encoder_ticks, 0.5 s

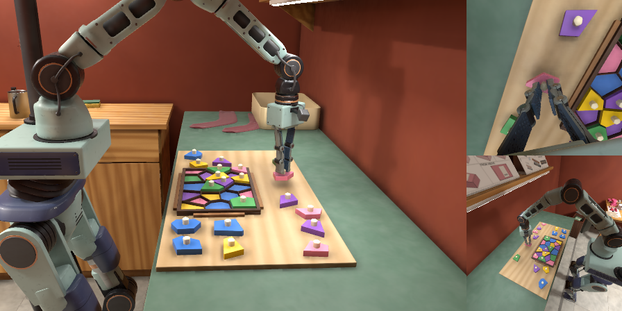R joints -10 47 -2 84 2 49 59, 600 86 71, 1 0 -100, -78 -62 -1, 14. Torso joints 418. Base. Camera 386 -1007 477, 6 94 -32, 100 -6 2
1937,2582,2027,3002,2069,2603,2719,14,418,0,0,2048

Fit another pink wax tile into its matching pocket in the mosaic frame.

1876,2416,2021,3224,2069,2550,2777,9,418,0,0,2048
